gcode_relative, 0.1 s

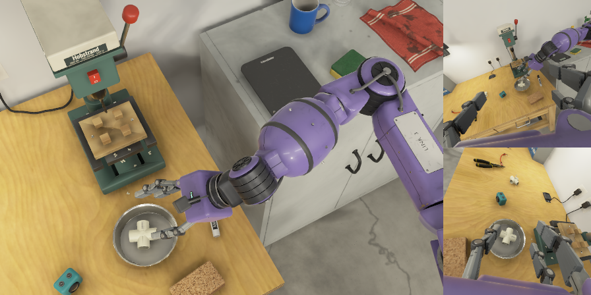R 693 -133 173, 73 23 -64, 47 -85 24, 73. L 485 155 421, 58 -73 -37, -80 -59 -9, 128. Camera 447 181 1119, 15 -46 -87, -95 -30 -1

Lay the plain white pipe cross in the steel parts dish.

M2
